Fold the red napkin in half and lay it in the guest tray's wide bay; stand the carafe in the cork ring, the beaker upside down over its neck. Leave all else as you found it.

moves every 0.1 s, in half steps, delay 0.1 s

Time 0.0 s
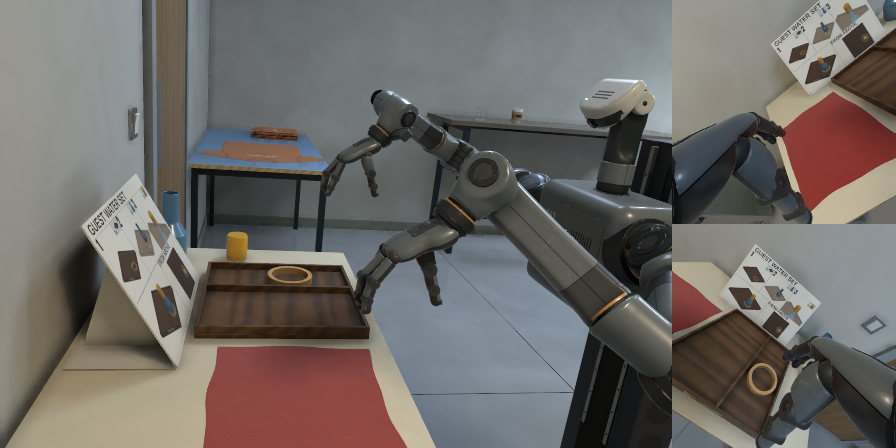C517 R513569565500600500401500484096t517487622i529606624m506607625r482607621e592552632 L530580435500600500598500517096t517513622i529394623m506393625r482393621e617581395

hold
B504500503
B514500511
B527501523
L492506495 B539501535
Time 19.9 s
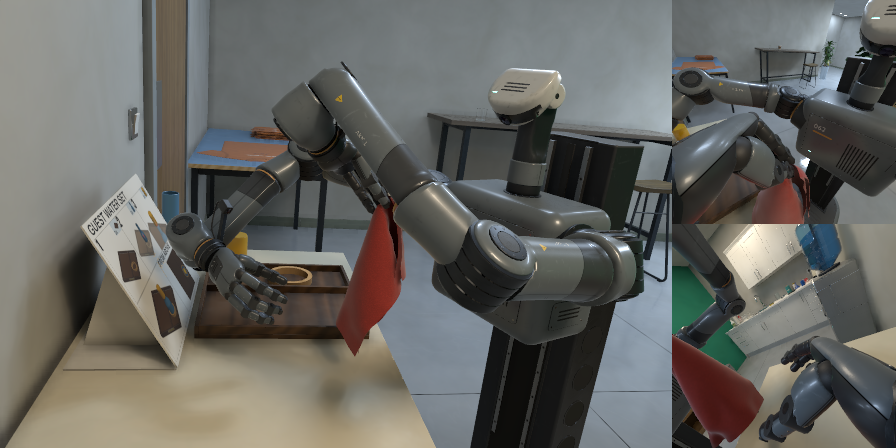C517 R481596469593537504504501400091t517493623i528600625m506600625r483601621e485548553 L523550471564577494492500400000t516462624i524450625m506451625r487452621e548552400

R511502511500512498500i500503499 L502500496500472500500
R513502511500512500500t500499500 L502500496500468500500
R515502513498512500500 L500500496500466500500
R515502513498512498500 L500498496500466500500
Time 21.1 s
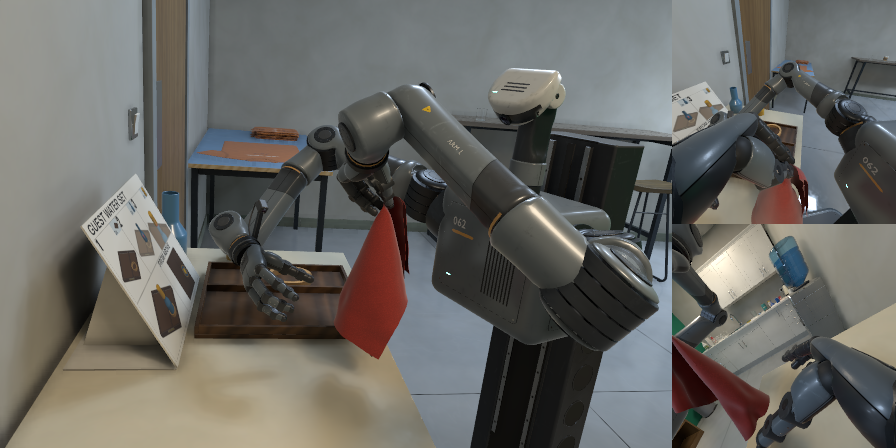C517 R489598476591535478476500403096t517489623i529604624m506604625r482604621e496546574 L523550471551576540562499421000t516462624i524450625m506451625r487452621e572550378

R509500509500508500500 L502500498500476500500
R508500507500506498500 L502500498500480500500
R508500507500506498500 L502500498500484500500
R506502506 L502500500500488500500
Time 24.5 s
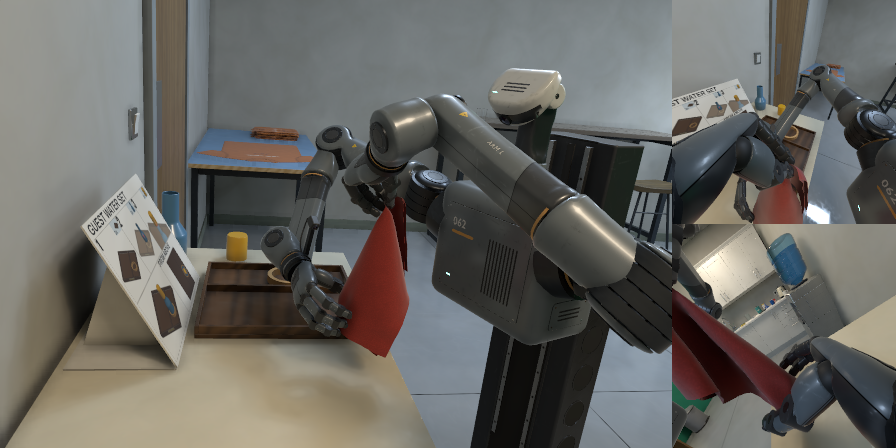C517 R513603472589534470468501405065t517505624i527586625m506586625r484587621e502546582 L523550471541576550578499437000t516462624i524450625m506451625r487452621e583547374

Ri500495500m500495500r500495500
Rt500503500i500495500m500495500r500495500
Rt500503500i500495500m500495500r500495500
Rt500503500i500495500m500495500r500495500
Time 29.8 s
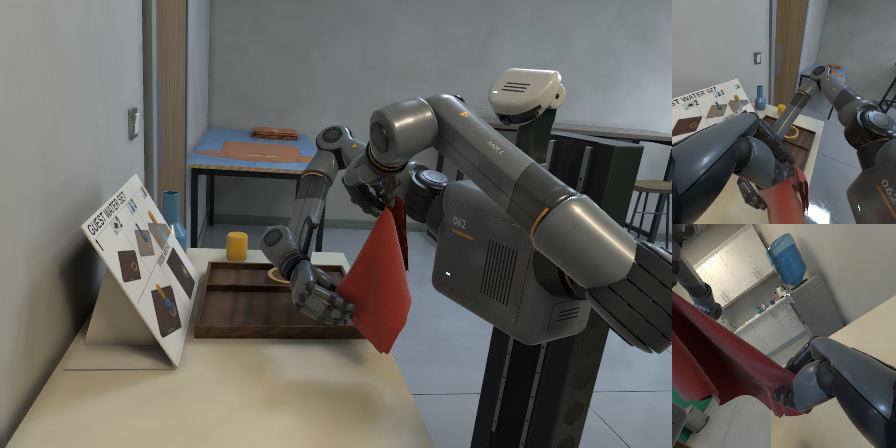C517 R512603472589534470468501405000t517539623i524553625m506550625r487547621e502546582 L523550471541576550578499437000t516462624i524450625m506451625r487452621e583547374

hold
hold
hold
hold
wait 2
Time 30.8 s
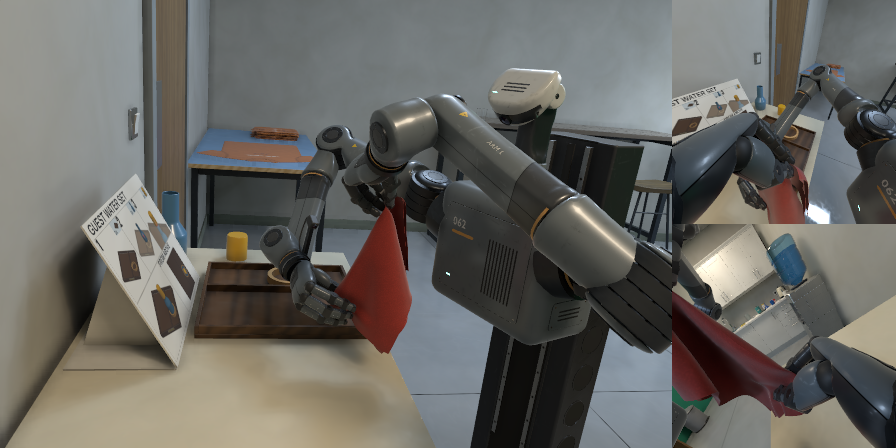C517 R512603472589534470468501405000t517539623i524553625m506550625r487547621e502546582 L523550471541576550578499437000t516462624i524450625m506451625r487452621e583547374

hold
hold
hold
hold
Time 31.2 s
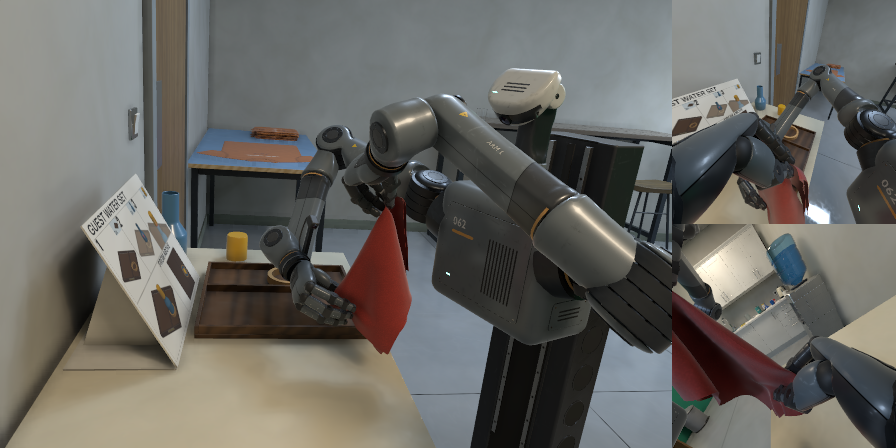C517 R512603472589534470468501405000t517539623i524553625m506550625r487547621e502546582 L523550471541576550578499437000t516462624i524450625m506451625r487452621e583547374

R488496499500498506500 L502498500498504504500
R476490496501496514500 L502498498495508508500
R466486494503494518500 L502498498495510510500
R460484493502492522500 L502500498495512512500
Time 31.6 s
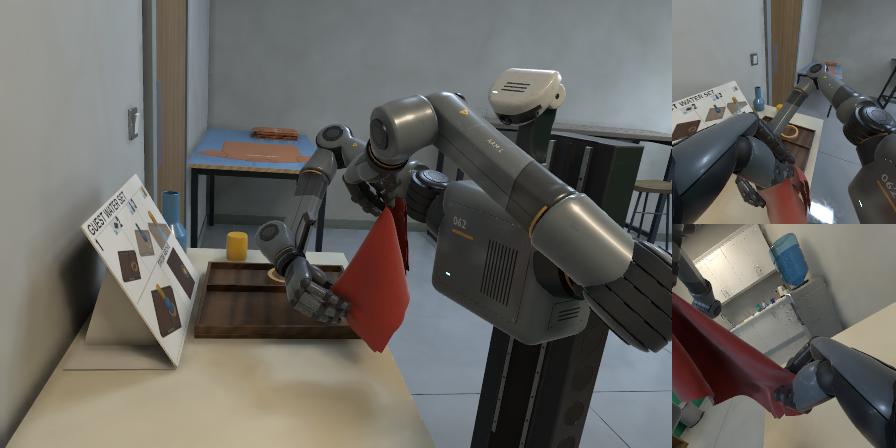C517 R509602471587540472470499405000t517539623i524553625m506550625r487547621e501545581 L523550471540579547575501434000t516462624i524450625m506451625r487452621e582547374

R453484491502490526500 L502502496493514514500
R447480490502490528500 L504506496491516513500e494494504
R445478488502488530500t506538479 L504510498491518515500
R445478488503488534500 L502514500491520517500
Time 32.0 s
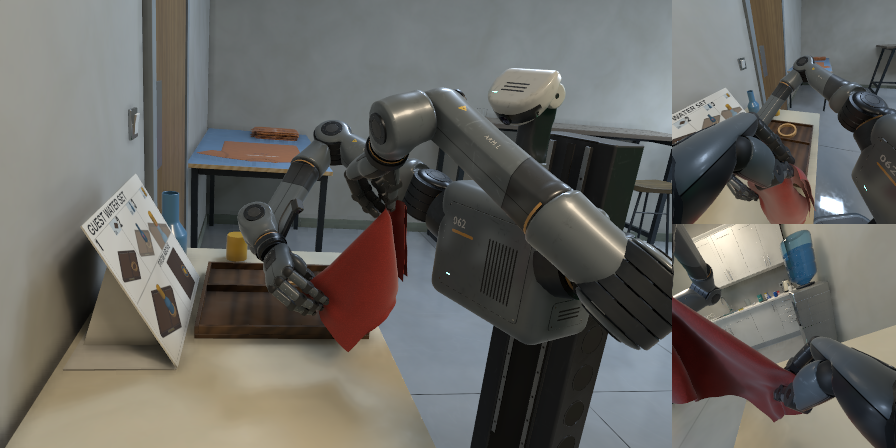C517 R498598469579557479478495403000t517539623i524553625m506550625r487547621e499543578 L524551470536585538567504426000t516462623i524450625m506451625r487452621e581547374

R445480488503488534500 L500520498491520517500
R445480486503488534500 L498524498491518515500
R447482486501488534500 L498530500491518515500
R449482486502488532500 L498536500491520517500t507462479
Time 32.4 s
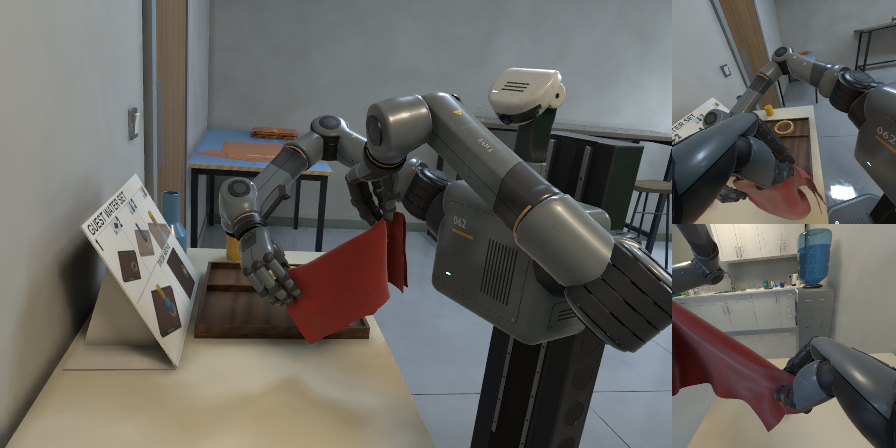C517 R487595467566574486487493401000t517539623i524553625m506550625r487547621e496539572 L523555469531591528557506418000t516461623i524450625m506451625r487452621e578548375

R451484486504490532500 L496540500489520517500
R455486485503488534500 L494544502489520517500
R457488487503488534500 L490550501491520517500
R459490487503488534500e496478476 L488554499491518517500e496514504
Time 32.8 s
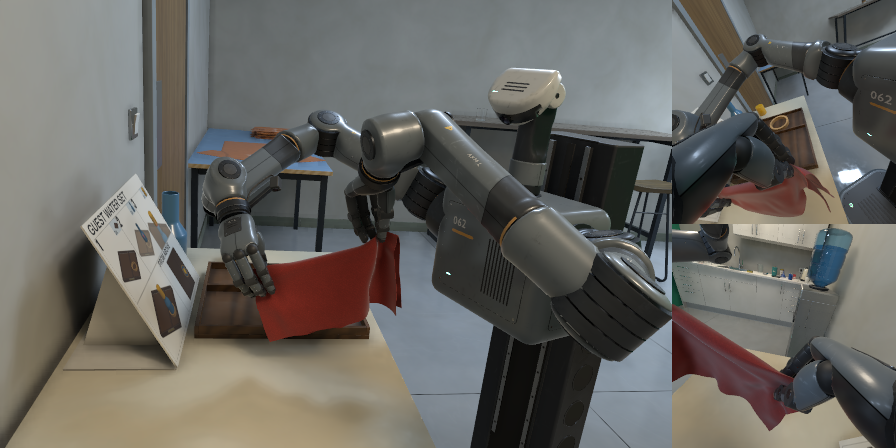C517 R475592464546588493498493400000t517539623i524553625m506550625r487547621e494536566 L522564469522596516543506410000t516461623i524450625m506451625r487452621e575552376

R461492485503488534500 L488556501491518517500
R465494485502490532500 L486558501491518515500
R471496490502490530500 L486558501493518516500
R475498492502490528500 L486554501493516514500
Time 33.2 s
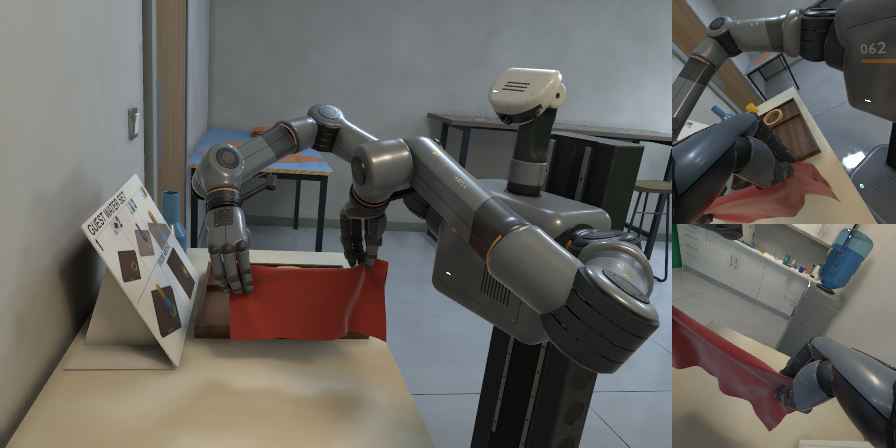C517 R465591461520598498509496400000t517540623i524553626m506550625r487547621e493532561 L518579468510599506527503404000t515461623i524450625m506451625r487452621e573556377

R479500490502492522500 L488546501493512512500
R482500493503494518500 L488538499495510510500
R486498495501496516500 L490530499495508508500
R490498495501496512500 L494524500496506506500
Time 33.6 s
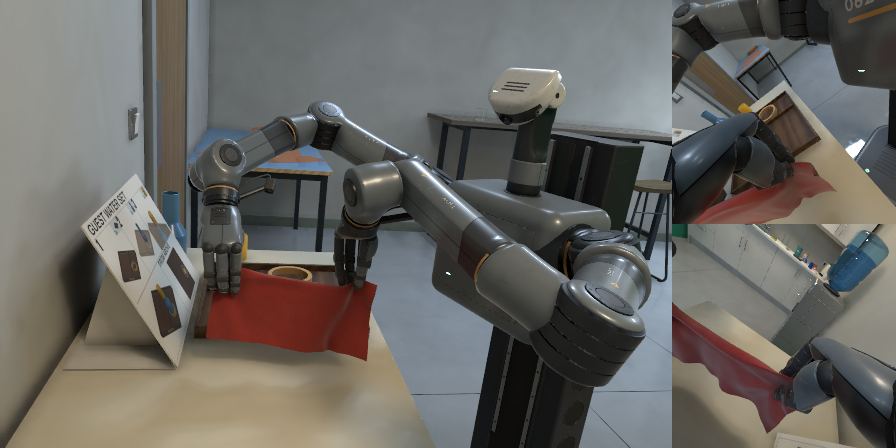C517 R460591460504600500515500401000t517540623i524553626m506550625r487547621e493531558 L515588468502600501518501402000t515461623i524450625m506450625r487452621e571560377

hold
L500504500
hold
hold
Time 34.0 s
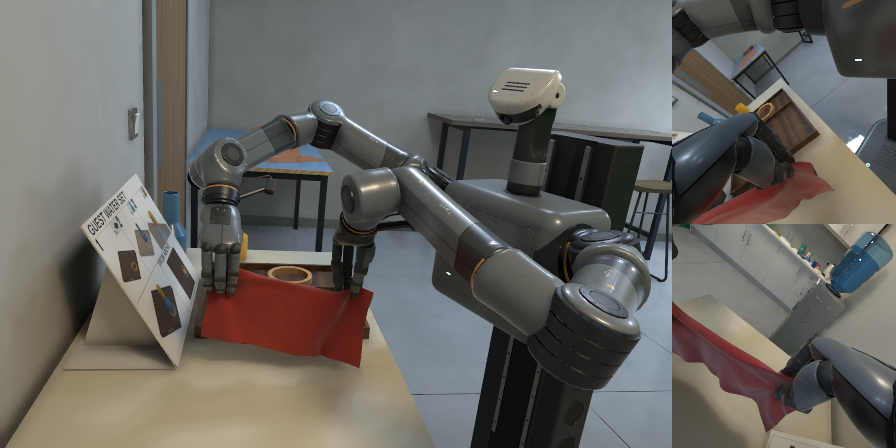C517 R459591459500600501516501401000t517540623i524553626m506550625r487547621e493530558 L514591468500600499516499401000t515461623i524450625m506450625r487452621e571561378

L502498500
hold
hold
hold
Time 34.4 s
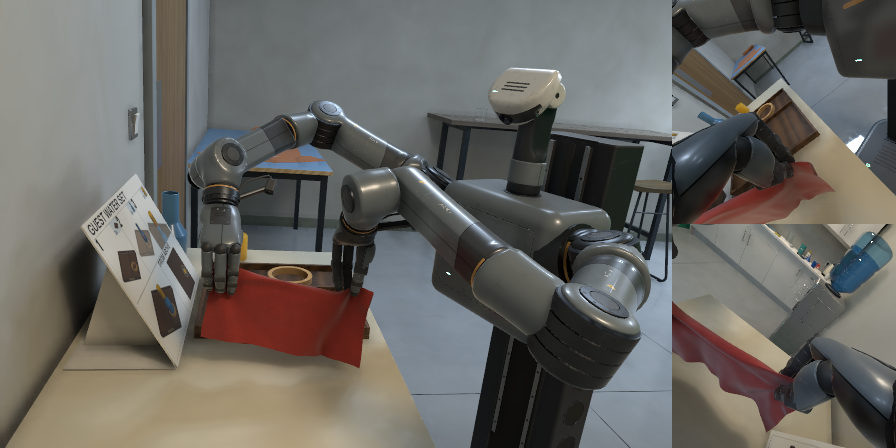C517 R459591459500600501516501401000t517540623i524553626m506550625r487547621e493530558 L514591468500600500516500401000t515461623i524450625m506450625r487452621e571561378

hold
hold
hold
hold
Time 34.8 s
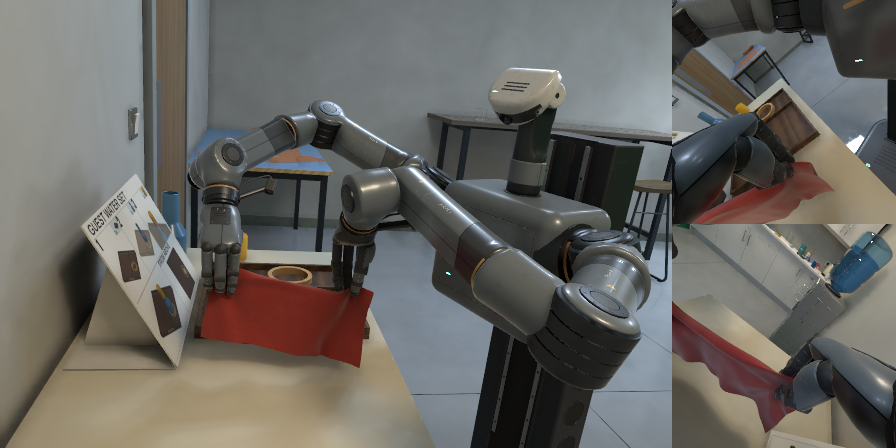C517 R459591459500600501516501401000t517540623i524553626m506550625r487547621e493530558 L514591468500600500516500401000t515461623i524450625m506450625r487452621e571561378

hold
hold
hold
hold
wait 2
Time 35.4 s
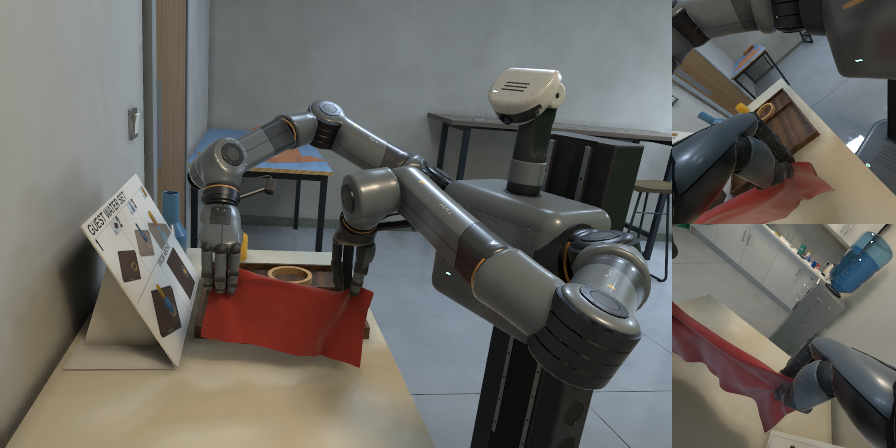C517 R459591459500600501516501401000t517540623i524553626m506550625r487547621e493530558 L514591468500600500516500401000t515461623i524450625m506450625r487452621e571561378

hold
hold
hold
hold
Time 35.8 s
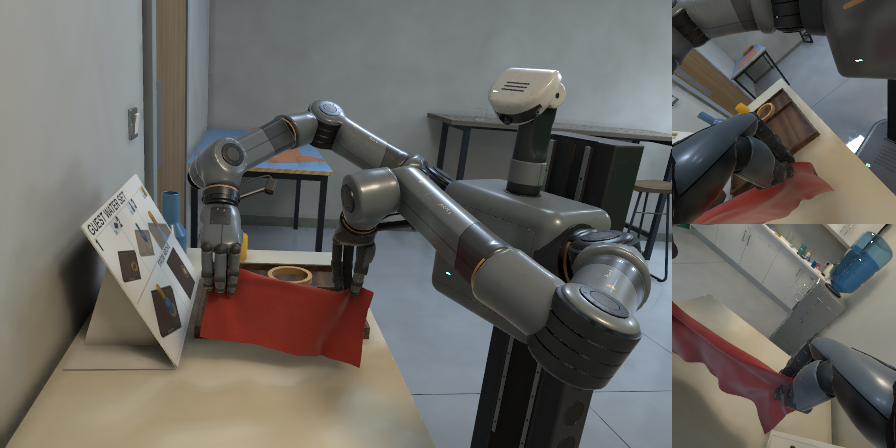C517 R459591459500600501516501401000t517540623i524553626m506550625r487547621e493530558 L514591468500600500516500401000t515461623i524450625m506450625r487452621e571561378

hold
hold
hold
hold
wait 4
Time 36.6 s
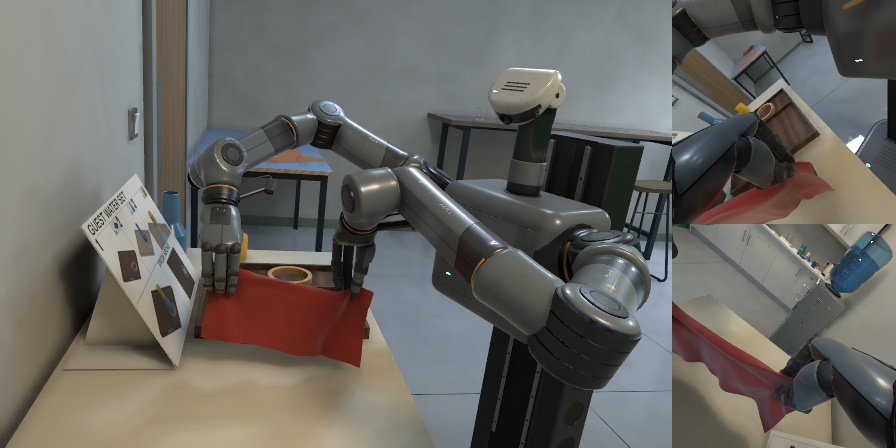C517 R459591459500600501516501401000t517540623i524553626m506550625r487547621e493530558 L514591468500600500516500401000t515461623i524450625m506450625r487452621e571561378

hold
hold
hold
hold
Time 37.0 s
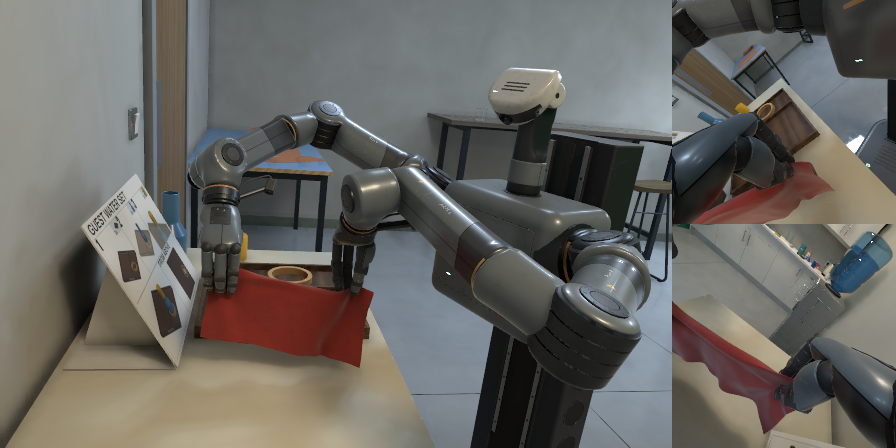C517 R459591459500600501516501401000t517540623i524553626m506550625r487547621e493530558 L514591468500600500516500401000t515461623i524450625m506450625r487452621e571561378

hold
hold
hold
hold
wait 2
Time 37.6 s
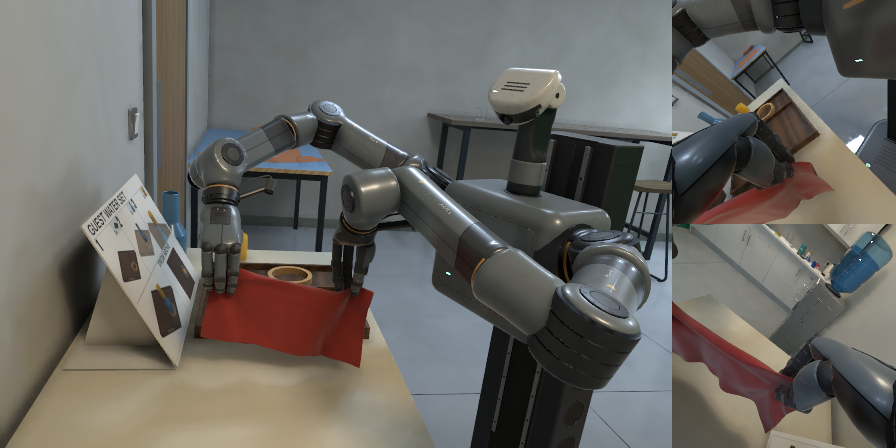C517 R459591459500600501516501401000t517540623i524553626m506550625r487547621e493530558 L514591468500600500516500401000t515461623i524450625m506450625r487452621e571561378

hold
hold
hold
hold
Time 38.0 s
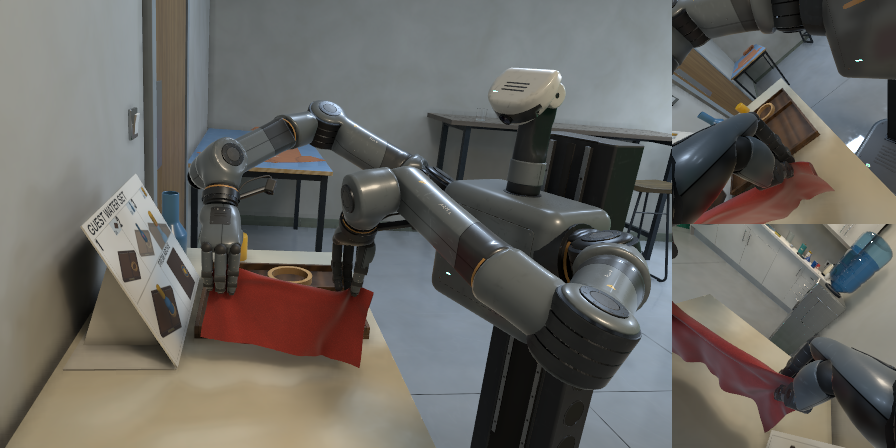C517 R459591459500600501516501401000t517540623i524553626m506550625r487547621e493530558 L514591468500600500516500401000t515461623i524450625m506450625r487452621e571561378

hold
hold
hold
hold
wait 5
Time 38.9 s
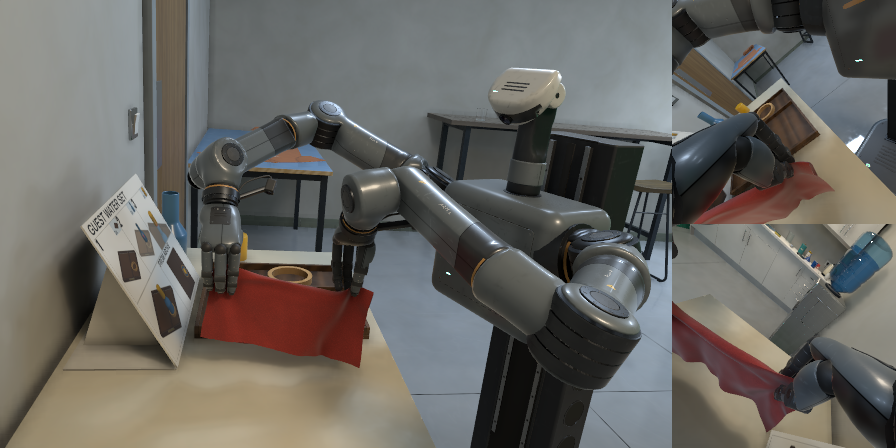C517 R459591459500600501516501401000t517540623i524553626m506550625r487547621e493530558 L514591468500600500516500401000t515461623i524450625m506450625r487452621e571561378

hold
hold
hold
hold
R497514518498500500500 L499512520
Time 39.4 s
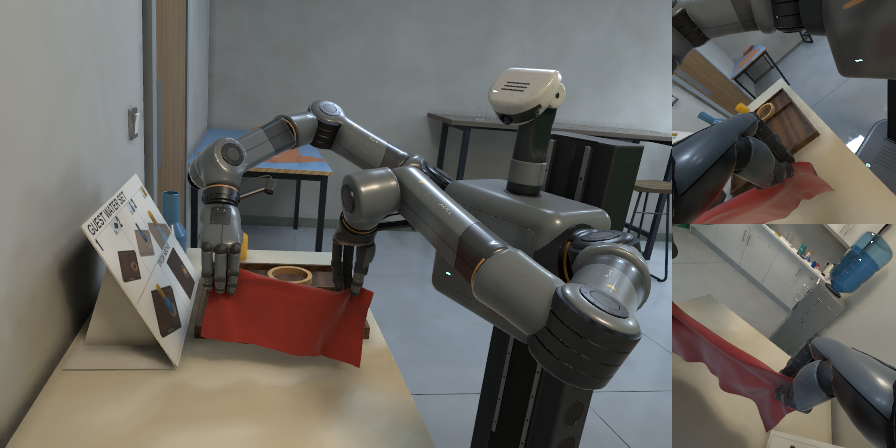C517 R459591459500600501516501401000t517540623i524553626m506550625r487547621e493530558 L514591468500600500516500401000t515461623i524450625m506450625r487452621e571561378

R495530538496500500500 L497524542e475500516
R492540556492500499500 L495532564
R489544567490500499500 L494536576498500500500
R489544573490500497500 L494538582496500500500
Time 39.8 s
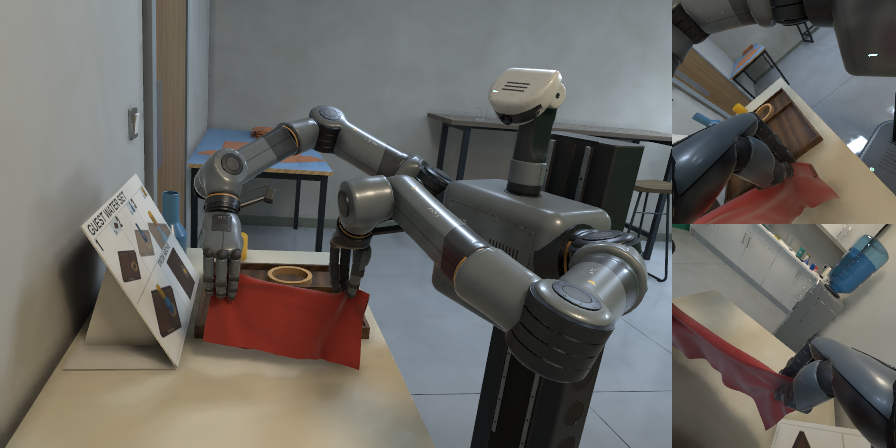C517 R458598468501600497516497401000t517540623i524553626m506550625r487547621e494533564 L513596478501600499516499401000t515461623i524450625m506450625r487452621e566562381

R488542575488500497500 L492536584496500500500
R488536579484500499500 L490532585494500500500
R486532581484500497500 L492528588492500499500
R486532583484500497500 L491528590492500499500e444490576
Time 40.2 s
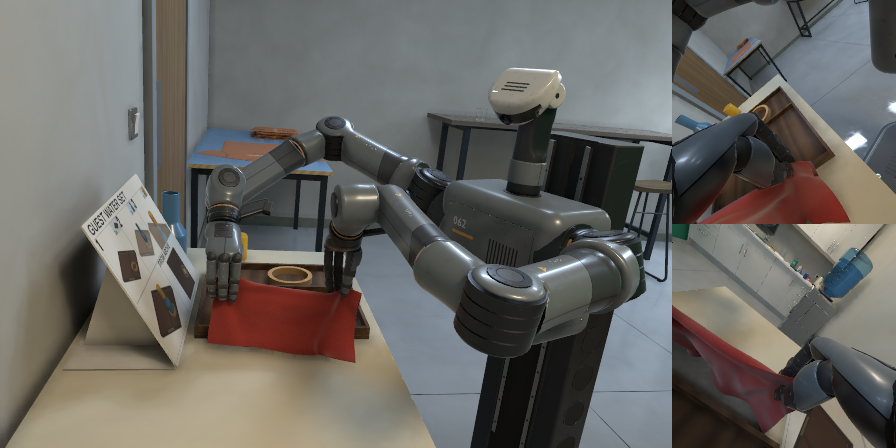C517 R455606484502599487516487402000t517540623i524553626m506550625r487547621e500540577 L510604496502600495516495401000t515461623i524450625m506450625r487452621e553563393

R486532579482500497500 L490530585494500500500e452490577
R489528571484500497500 L490530577494500502500
R489526563486500499500 L493530570494500502500
R490528559486500499500 L493530566496500500500
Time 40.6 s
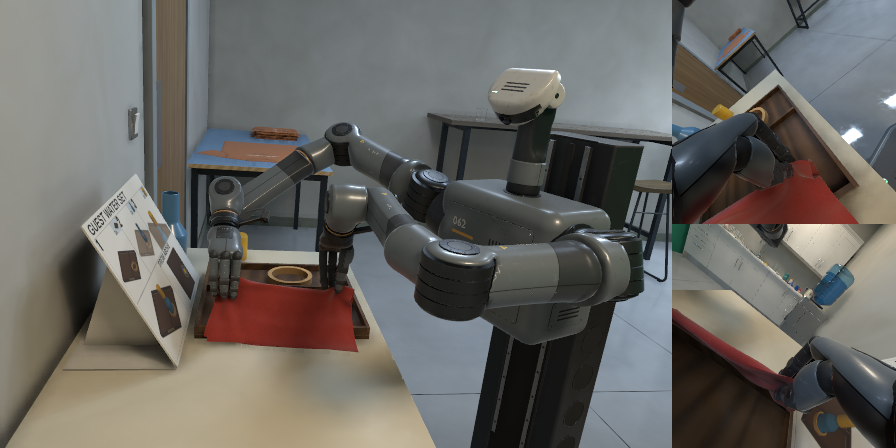C517 R453612498504597476515476404000t517540623i524553625m506550625r487547621e506544586 L508609511502599489516489402000t515461623i524450625m506450625r487452621e542561409

R490530559488500497500 L493532564496500500500
R490528559488500497500 L493534562
R490528557488500499500 L493536562498500500500
R490530555488500499500 L494536560496500500500
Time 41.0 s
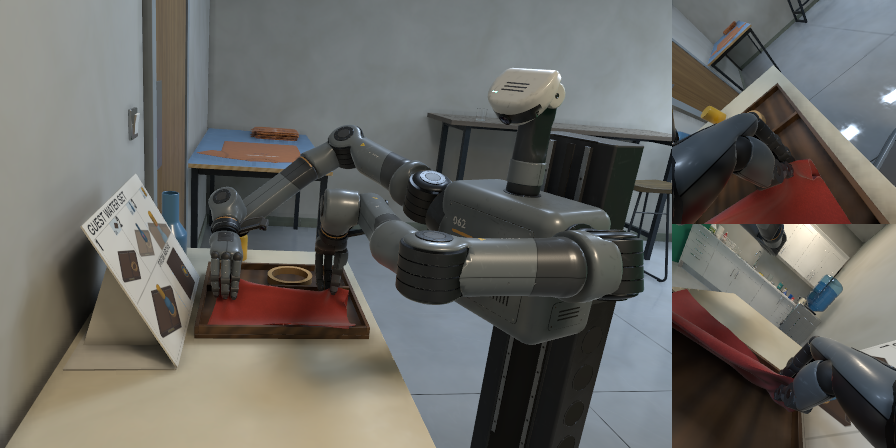C517 R451618511506594467515467407000t517540623i524553625m506550625r487547621e509546589 L506616524502599486516486402000t515461623i524450625m506450625r487452621e537563424

R492530554488500499500 L494534560e491490570
R492524548490500499500e496504498 L496530552498500500500e496476560
R493518536492500497500 L497522540498500500500e498476550
R497508518t506538479 L500512522e500486528
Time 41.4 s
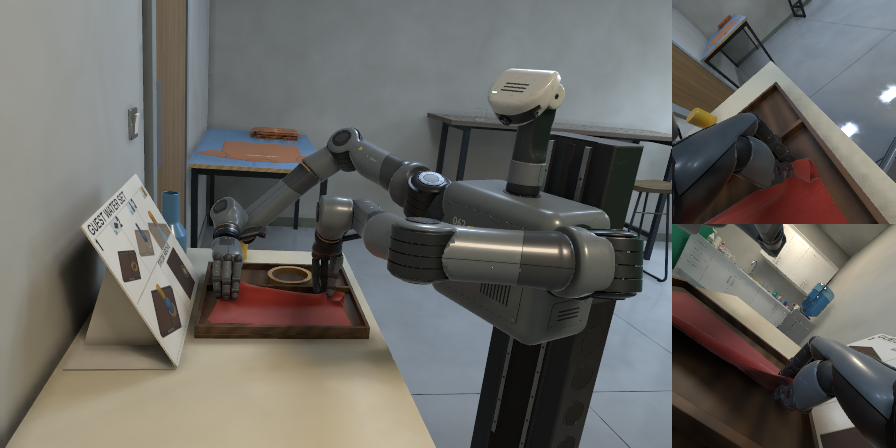C517 R449624522507591459515459410000t517540623i524552625m506550625r487547621e509548590 L504623537503598483516483403000t515461623i524450625m506450625r487452621e536561438

L502504506
hold
hold
R498500500t506537480i498475488 Li498524487
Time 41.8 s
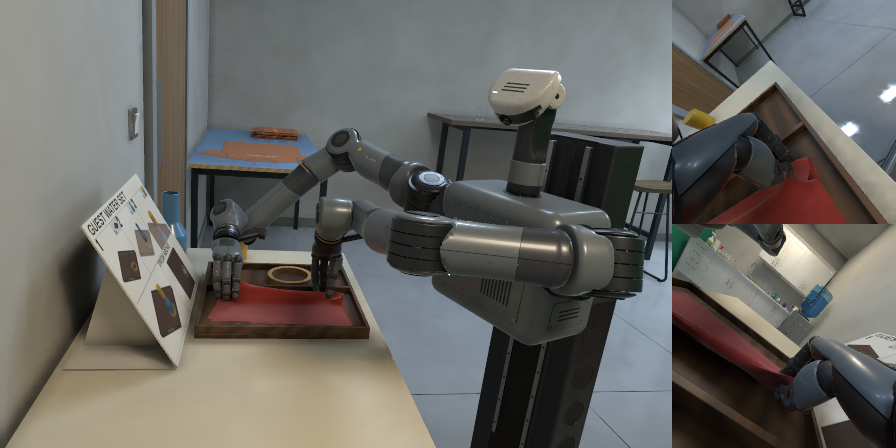C517 R449625525508590458514457411000t517540623i524552625m506550625r487547621e509548589 L503625539503598483515482403000t515461623i524450625m506450625r487452621e536560441

R498500500t504527486i499483492m500494495r500505500 Lt505472487i499515493m500507495r500496500
Rt501506496i500503499m500506498r499514501 Lt503493497i500498499m500494499r499489500
Rt500491500i501511499m500511499r499515500 Lt502509500i501486501m500486499r499485501
Rt500487501i501513499m500515500r499510499 Lt501512500i501487499m500486499r499490499
Rt500485502i501512499m500513501r499507499 Lt501514501i501487499m500488500r499492500
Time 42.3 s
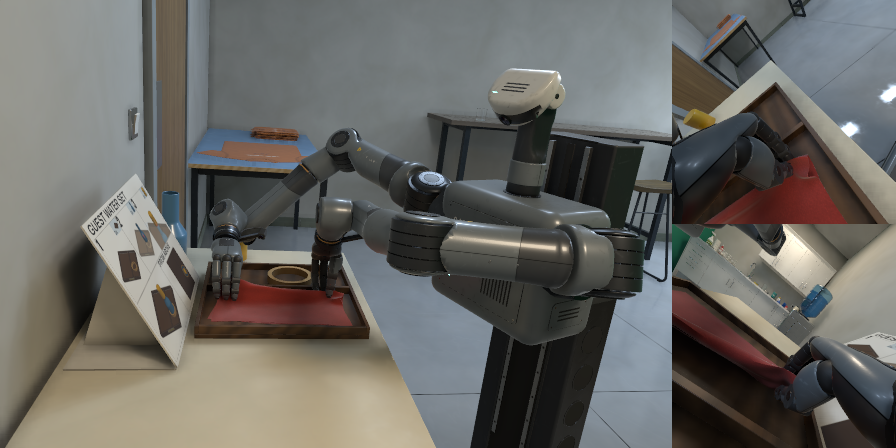C517 R449625525507590458514457411000t517540622i524556625m506555623r486559622e509548589 L504625539503598483515483403000t516460622i524445625m506444624r487443621e536560441

Rt500493501i500505500m500506501 Lt500506500i501495499m500495500
Rt500499500 Lt500502500
Rm500499500 Lm500496502
Ri500499500 Lt500500501m500496502
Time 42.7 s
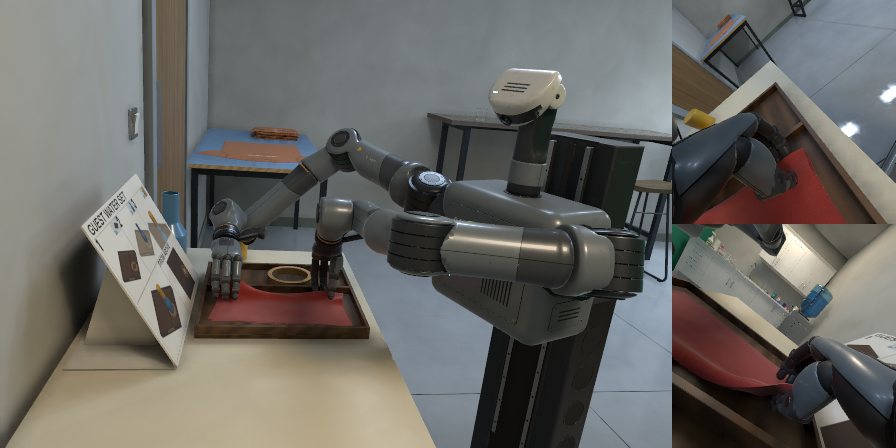C517 R449625524507590458514457411022t517528623i525566624m506566625r486566621e509548589 L504625539503598483516483403021t517473623i525434624m506437623r486435621e536560441

Lm500495502
hold
Lt500499500m500495502
R500496502t500496500i500503500m500503500r500504500 L500498502t500502499i500498500m500491501r500497500
R499480510t500490500i501509500m500509500r499509500 L500480502t500508500i501492501m500484501r499491500e500476506
R495460520500502500500t500486500i501514500m500514500r499512500 L500458500t500514500i501487501m500478500r499486500e502450506
R488442533500508500500t500483500i502517500m500517500r499517500 L501440492t500517500i502484500m500478499r499485500e507438492
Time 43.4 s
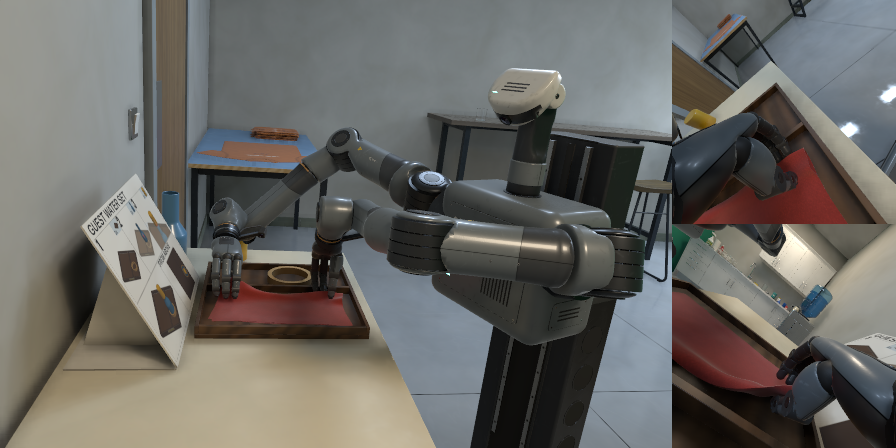C517 R449623525508590458514457411028t517524623i526569624m506569624r485570621e509547590 L504623539503598483516483403028t517475623i526431624m506430625r485431621e536558441

R481434545502516496500t500482500i502517500m500517500r499516501 L504434476t500518500i502483500m500486499r498483500
R460432557509534493500t500482500i502517500m500517500r498517500 L508440448t500513500i501488500r499487500
R443438566513550491500t500484500i502516500m500517500r499514500 L512456423i501493500m500498500
R437440570513558489500t500488500r499512499 L513466411
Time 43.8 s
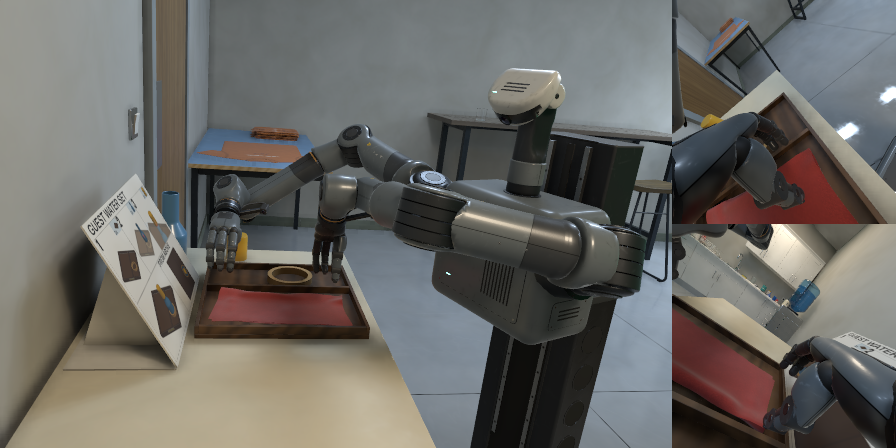C517 R443610535504591460500459409071t517503624i528591625m506591625r484590622e516545594 L505610534503599483515483403069t517495624i527411625m506408624r484411622e537547435

R437438572513560489500r499507500 L513472407e522480415
R434438573513562489500 L515472407
R435440571513562489500 L515472409
R433444571515562489500 L513472409
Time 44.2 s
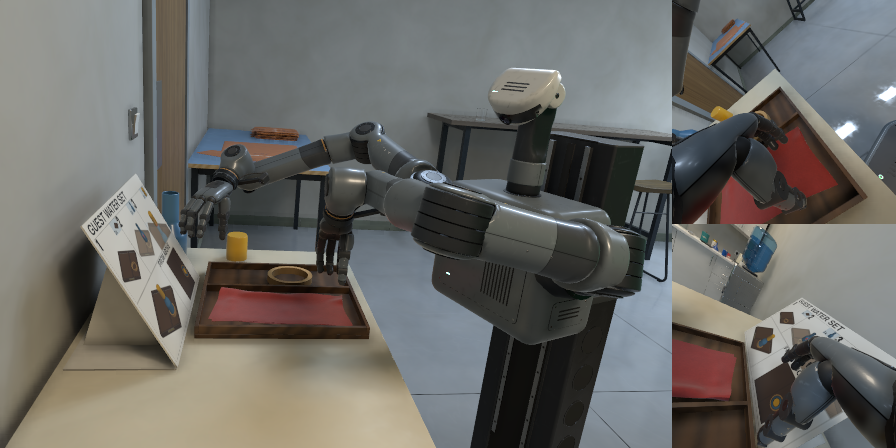C517 R430598549496595468462469413094t517492623i529601625m506602625r483601621e523543597 L507604516502599483516483403073t517498624i528409625m506408624r483409621e542543416

R430446573515562489500 L513474407
R430450573515562489500 L513474407e550492425
R430456573515562489500 L515474409
R430460573515562489500 L512474417
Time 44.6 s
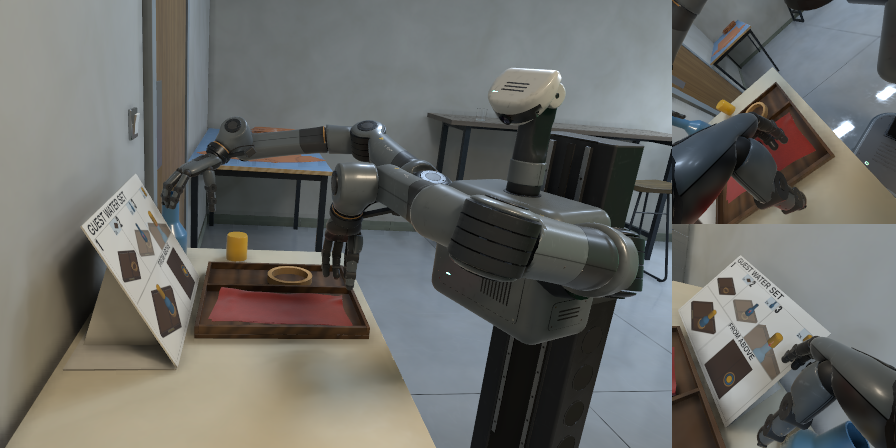C517 R413585568493598482420484442094t517491623i529601625m506602625r482602621e521542596 L511597494502599483516483403073t517498624i528409625m506408624r483409621e551542399

R433466569515560489500 L510478424
R437472562513554489500 L509482438
R446478554513546491500 L507486454
R459484543511536493500 L504492474
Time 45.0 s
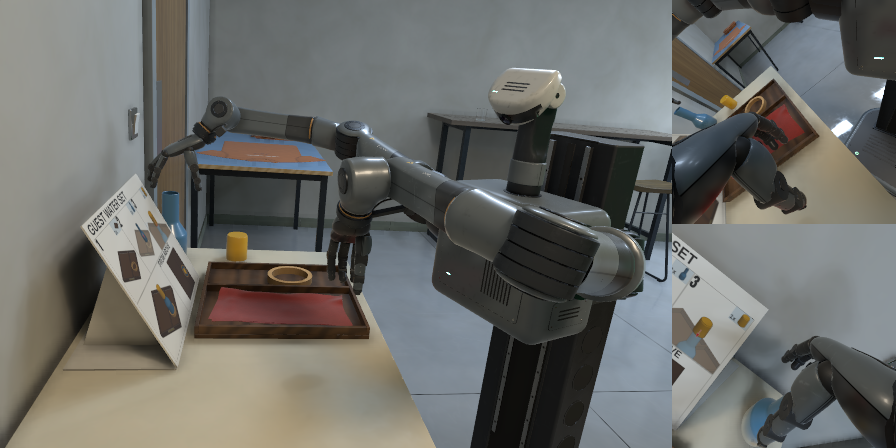C517 R399578584497600494402496482094t517491623i529601625m506602625r482602621e510543589 L514592478502599483516483403073t517498624i528409625m506408624r483409621e562543387

R470488530508526497500 L501498492
R483494517506514498500
R494498506
R498500500
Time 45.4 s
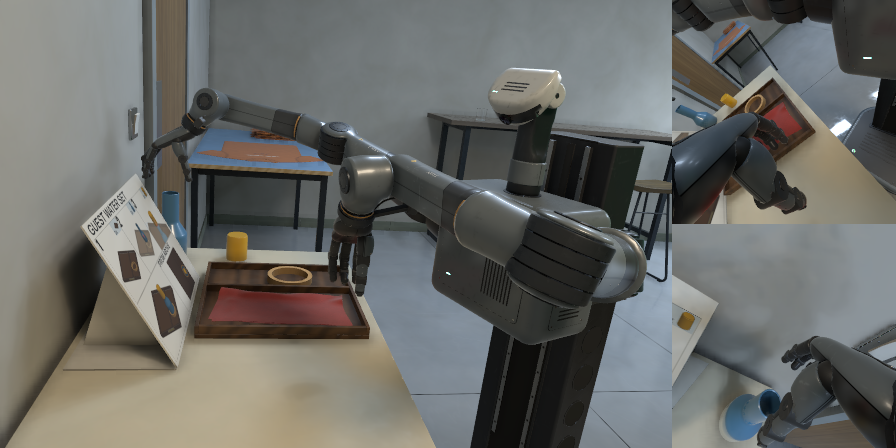C517 R392575591500600499400500503094t517491623i529601625m506602625r482602621e502543581 L514591475503598483516483403073t517498624i528409625m506408624r483409621e564543386

R500500498502500500500
R500500498
hold
R500500500
